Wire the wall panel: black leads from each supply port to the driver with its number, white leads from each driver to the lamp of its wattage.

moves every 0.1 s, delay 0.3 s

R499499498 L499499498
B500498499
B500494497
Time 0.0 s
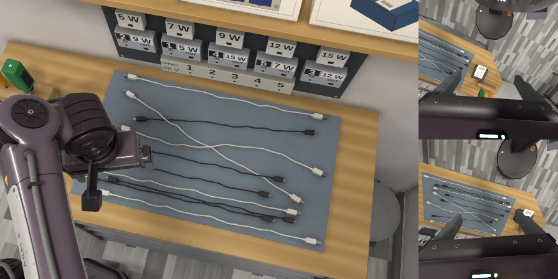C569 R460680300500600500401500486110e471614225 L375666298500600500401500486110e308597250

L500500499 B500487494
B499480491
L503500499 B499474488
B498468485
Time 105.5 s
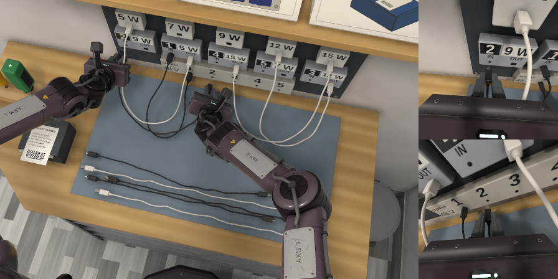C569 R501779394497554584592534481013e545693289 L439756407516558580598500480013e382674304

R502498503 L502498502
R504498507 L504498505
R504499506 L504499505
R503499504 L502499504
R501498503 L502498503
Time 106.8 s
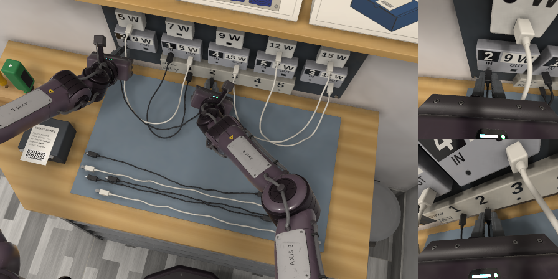C569 R502778399497555584592533481013e540695289 L441756412517558580598500480013e386675306

R503499509 L502498509
R503499510 L503498511
R504499513 L503498514
R504499514 L504499515
R503499512 L503499515
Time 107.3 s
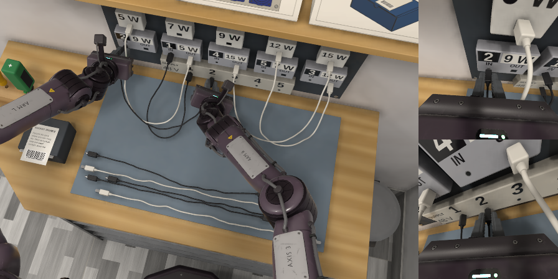C569 R503778400497555584592533481013e537696289 L441756412516559579598500480013e388676307

hold
R504499511
R503499506 L502498506
R502499501 L501498501
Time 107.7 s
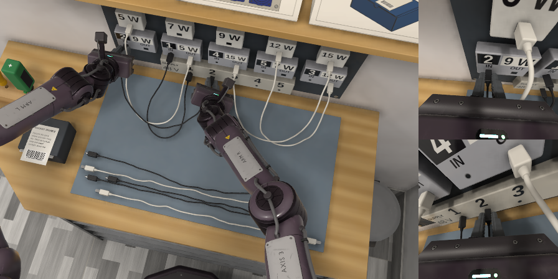C569 R503778401497555583592533481013e534698288 L441756413516559579598500480013e390676308

R501499498 L500498498
R500498497 L499498497
R500498497 L500498497
L500498497
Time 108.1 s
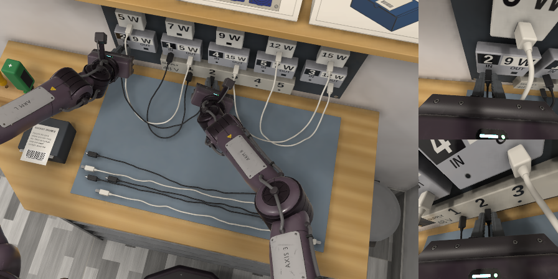C569 R503779401497555584592534481013e539696289 L441756413517558580598500480013e387676307

R501498497
hold
hold
hold
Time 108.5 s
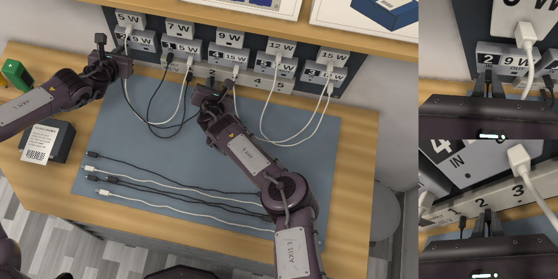C569 R503779401497554584592534481013e540695289 L441756413517558580598499480013e386675307

R501498496501500500514 L500498496500500500514
hold
hold
hold
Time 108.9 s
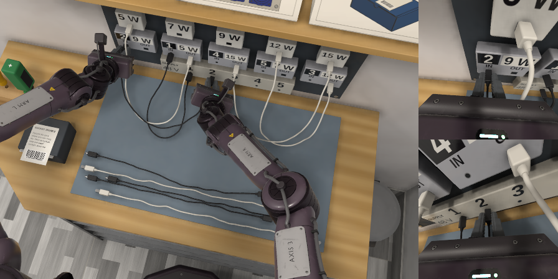C569 R503779401497554584592534481013e540695289 L441756413517558580598499480013e386675306

hold
R500498496
hold
R502498498500500500500
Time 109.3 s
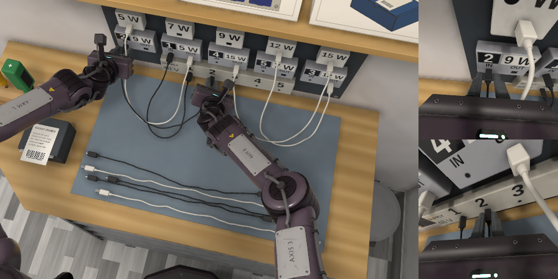C569 R503779401497554584592534481013e540695289 L440756413517558580598499480027e386675306

R501498497 L500499498
R501496495 L499496495
R501493488 L498492489
R501489480 L498489481
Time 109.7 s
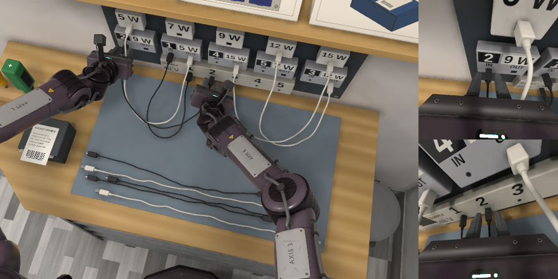C569 R503778400497554584592534482027e541695289 L441756413517558580598499480027e386675306

R499487472 L495487472
R497487464 L493488464
R495488456 L491489458e475491480
R493489452 L490491454e476491478
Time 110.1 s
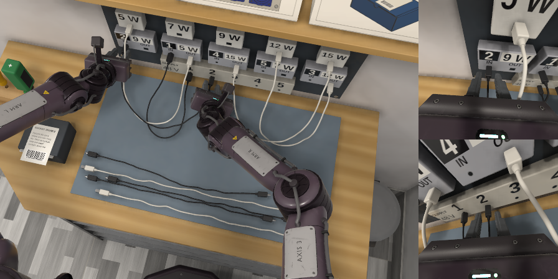C569 R503775394497554584592534481027e551690290 L440753407517558580598499480027e379673302

R495491452500501500500e521496493 L490495454500499500500
R500495455499504499500 L490500458500496500500
R508498460498507498500 L490504465500492500500
R516500466498510498500 L489509473500487500500
